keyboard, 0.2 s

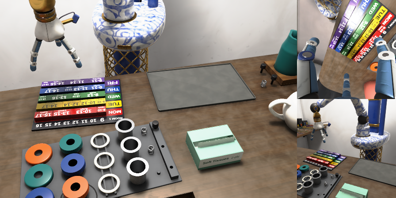R -298 521 791, -2 100 9, 15 9 -98, 142, tips 0 -82 147, 71 41 147, -71 41 147. Base. Camera 706, 1 66 75, 100 -1 0

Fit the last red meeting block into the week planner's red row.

esc
